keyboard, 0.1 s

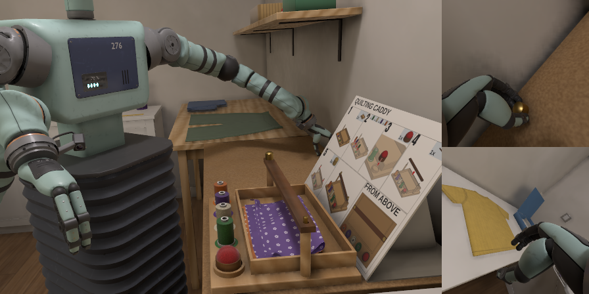R -206 229 394, 16 97 -20, 62 -26 -74, 45, tips 13 10 105, 18 68 105, 3 68 105. L 350 410 1211, 0 100 0, -100 0 3, 18, tips 13 -25 105, 18 -56 105, 4 -54 106. Base. Camera 424, -2 29 96, 100 7 0

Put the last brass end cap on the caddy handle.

L> x1 index 0 2 -1
